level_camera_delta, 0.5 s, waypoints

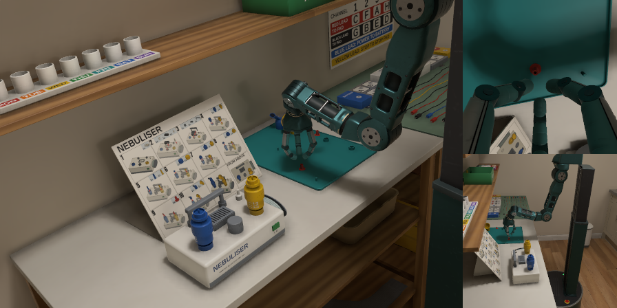R 121 758 1386, 0 100 0, -3 0 -100, 21, tips 0 -19 152, 16 9 152, -17 10 152. Base. Camera 827, -6 47 88, 99 13 0

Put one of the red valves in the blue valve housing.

R506523511501504501501t500500500i500500500m500500500 B500500500
